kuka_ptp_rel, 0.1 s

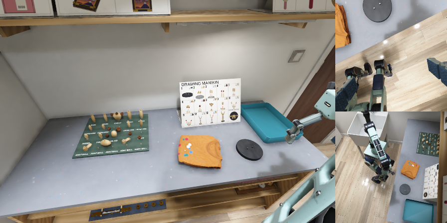R joints 54 11 10 98 -2 72 -44, 341 -314 1110, 0 0 -100, 0 -100 0, 138. Torso joints 345. Base. Head 3 39. Camera 6 140 1492, 78 4 -63, 5 -100 0

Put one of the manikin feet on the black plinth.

SET_base({forward 15.3, left 9.7, turn_left 0.00})
